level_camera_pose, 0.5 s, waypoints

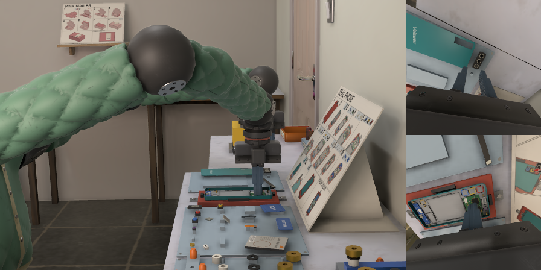R 127 419 1448, 0 100 0, 100 0 -2, 0. L 167 381 1683, 1 100 -5, 99 0 17, 28. Camera 1269, 0 19 98, 100 3 0
R532605612500600500600500498000 L542595671501600495599500517028

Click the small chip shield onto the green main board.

R523599601500600500598500521020 L541595671
